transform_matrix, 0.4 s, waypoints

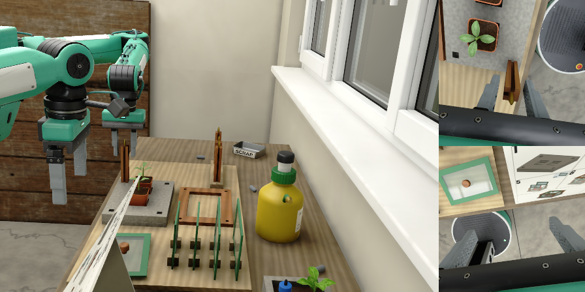R 440 -375 242, 0 0 -100, 0 -100 0, 110. L 449 86 134, 0 0 -100, -100 1 0, 36. Base. Camera 668 -1088 567, 4 95 -32, 100 -2 6
right matrix: 1.000 0.000 -0.002 0.440 0.000 -1.000 0.002 -0.375 -0.002 -0.002 -1.000 0.242; gripper: 0.110
left matrix: -0.006 -1.000 0.004 0.449 -1.000 0.006 0.003 0.086 -0.003 -0.004 -1.000 0.134; gripper: 0.036
base: 0.000 0.000 0.000

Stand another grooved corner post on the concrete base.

right matrix: 1.000 0.000 -0.002 0.440 0.000 -1.000 0.002 -0.375 -0.002 -0.002 -1.000 0.243
left matrix: -0.006 -1.000 0.005 0.449 -1.000 0.006 0.003 0.087 -0.003 -0.005 -1.000 0.157
